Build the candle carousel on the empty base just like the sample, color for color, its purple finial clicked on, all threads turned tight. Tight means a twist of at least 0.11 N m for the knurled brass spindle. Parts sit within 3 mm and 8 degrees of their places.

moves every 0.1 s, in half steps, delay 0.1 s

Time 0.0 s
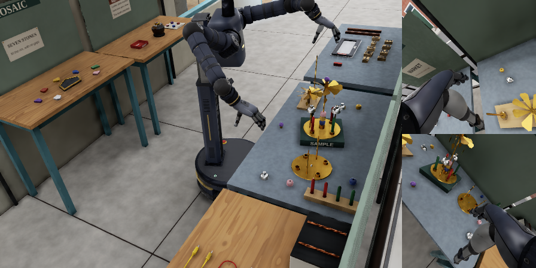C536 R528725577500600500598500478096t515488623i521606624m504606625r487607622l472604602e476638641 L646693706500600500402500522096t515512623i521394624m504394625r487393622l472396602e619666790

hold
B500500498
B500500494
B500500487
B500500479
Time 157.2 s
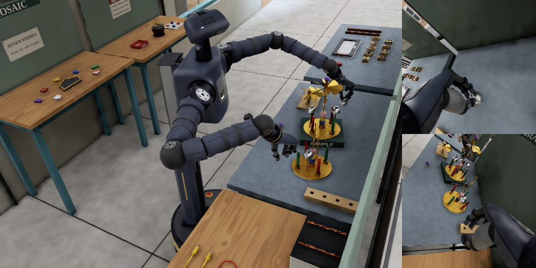C536 R551719512500600499584500555024t515527625i523566626m506565625r490541565l478539559e455681480 L663755659496600499402495481005t515464624i524442626m506446625r490460560l479460555e580684705

L489442397499510511500i499505498r500499497l500499498
L486442398499510511500l500499498e519472440
L482444397500512509500t501492498l500499498e520472434
L479448395501512507500r499499499e516472433
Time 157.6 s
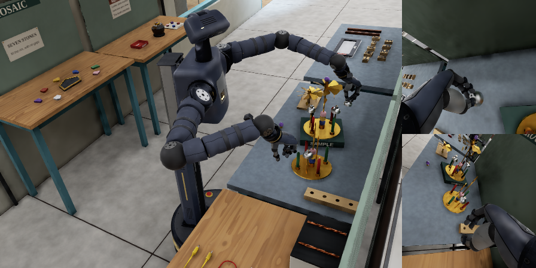C536 R551719512500600499584500555024t515527625i523566626m506565625r490541565l478539559e455682480 L661744639488599500401488488005t515464624i524442625m506447624r490459557l478459552e585679693

L474452395502512505500t501491497i499506498l500499499
L470454395503512504500r500499499
L464460394504514502500r500499499
L456464397503512499500m500503499e503480437
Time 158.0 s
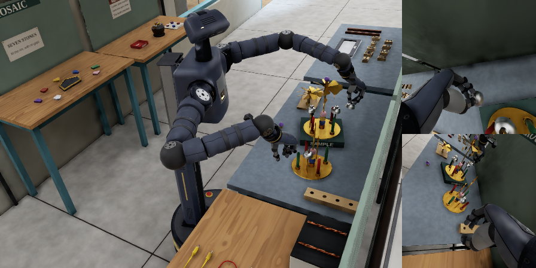C536 R551719512500600499584500555024t515527625i523566626m506565625r490541565l478539559e455681480 L654732614484599503401484498004t515463624i524442625m506447624r490458556l478458551e588674678

L448468400501512498500e500478443
L439474405499512497500e498476448
L430480410498512495500
L419486418499512493500
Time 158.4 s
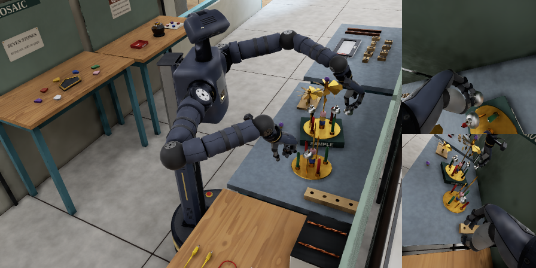C536 R551720512500600499584500555024t515527625i523566626m506565625r490541565l478539559e455681480 L642726593486599505401486507003t515463624i524442625m505448624r490457556l478458551e588669666

L412488423497512492500i498507497
L404494431495510491500
L397498441495510491500e494482475
L397498447495510491500
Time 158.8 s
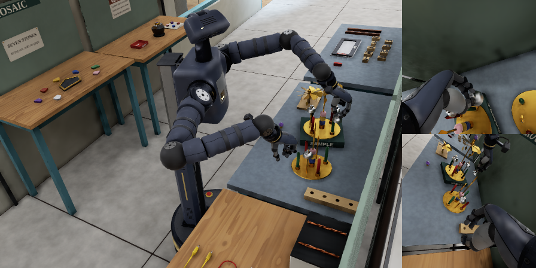C536 R551719512500600499584500555024t515527625i523566626m506565625r490541565l478539559e456682480 L623724577493600504401493515003t515463624i524442625m505448624r490457556l478458551e587666659

L401496451495508491500
L419508462494506493500
L446526474495506496500i498508498m501500500
L473542487
